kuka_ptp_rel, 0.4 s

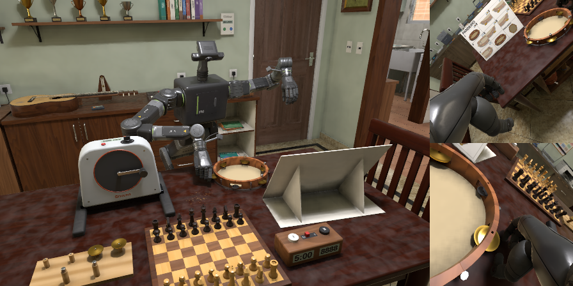R joints 78 56 -79 117 39 -81 80, 517 -242 770, 0 0 -100, 96 -28 0, 15, tips 17 25 106, 17 66 108, 6 44 74, -10 40 66, -21 39 59. L joints 110 100 -65 124 108 -83 3, 344 382 1010, 0 0 -100, -91 42 0, 52, tips 15 -14 124, 21 -80 126, 4 -80 125, -13 -81 122, -28 -83 109. Torso joints 177. Base. Camera 1565 -815 1450, -79 47 -38, 51 86 -2

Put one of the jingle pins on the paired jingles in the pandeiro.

R: PTP_REL {A1 0.02, A2 -1.07, A3 0.01, A4 -0.35, A5 -0.21, A6 -0.62, A7 0.37}
R: GRIP(13.5)
R: SET_thumb({thumb_x 0.1, thumb_y 1.8, thumb_z -0.4})
R: SET_index({index_x -0.9, index_y 2.3, index_z 0.1})
R: SET_middle({middle_x 0.0, middle_y -0.3, middle_z 1.8})
R: SET_ring({ring_x 0.1, ring_y -0.5, ring_z 1.2})
R: SET_little({little_x -0.3, little_y 0.0, little_z 1.1})
L: GRIP(51.8)
